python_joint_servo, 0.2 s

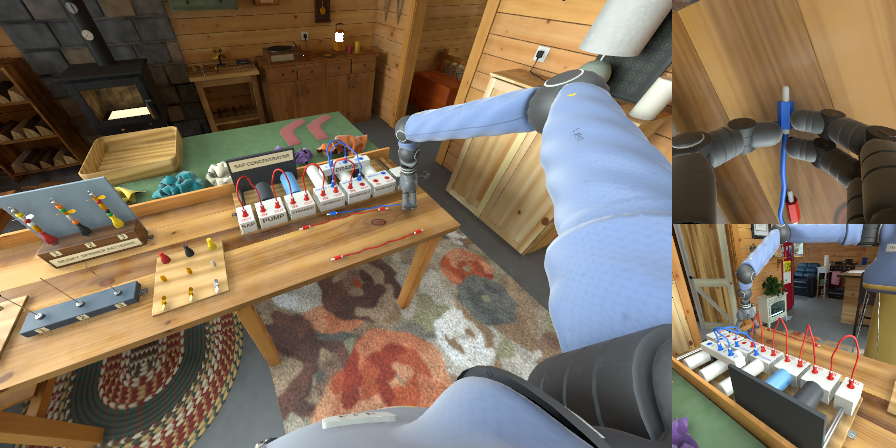R joints 96 44 -126 72 -67 6 -42, 846 -557 25, -4 -18 -98, -95 31 -2, 5, tips 0 -13 158, 15 15 160, -15 13 159. Torso joints 757. Base. Head -16 46. Camera 125 -17 761, 67 -19 -72, -28 -96 0
arm.servo_j([1.673, 0.767, -2.208, 1.259, -1.168, 0.103, -0.740])
arm.gripper.move(0.005)
arm.move_thumb(0.000, -0.013, 0.158)
arm.move_index(0.015, 0.015, 0.160)
arm.move_middle(-0.015, 0.013, 0.159)
torso.move(0.757)
base.move(0.000, 0.000, 0.000)
head.move(-0.279, 0.801)

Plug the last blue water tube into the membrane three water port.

arm.servo_j([1.730, 0.857, -2.196, 1.364, -1.102, 0.090, -0.732])
arm.gripper.move(0.000)
arm.move_thumb(0.000, -0.002, 0.152)
arm.move_index(0.015, 0.005, 0.156)
arm.move_middle(-0.015, 0.005, 0.155)
